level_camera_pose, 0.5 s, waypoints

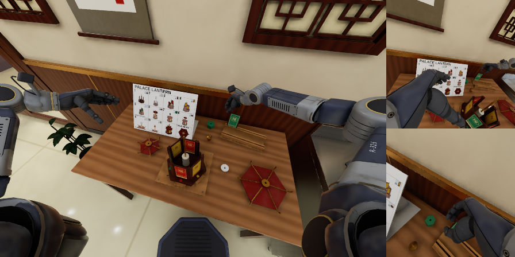R 194 513 563, -31 95 3, 10 0 99, 17, tips 15 31 124, 23 63 125, 7 64 125, -10 40 66, -22 38 59. L -319 348 381, 78 62 -11, -15 0 -99, 96, tips 15 12 123, 21 -106 124, 4 -106 125, -13 -107 122, -28 -104 102. Base. Camera 737, 0 77 64, 100 0 0
R549628391469595503510500599017t500500500i500500500m500500500r500500500l500500500 L420587345578562489485500401096t500500500i500500500m500500500r500500500l500500500 B500500500

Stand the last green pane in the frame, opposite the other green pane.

R567637395473595513543500590017t500499500
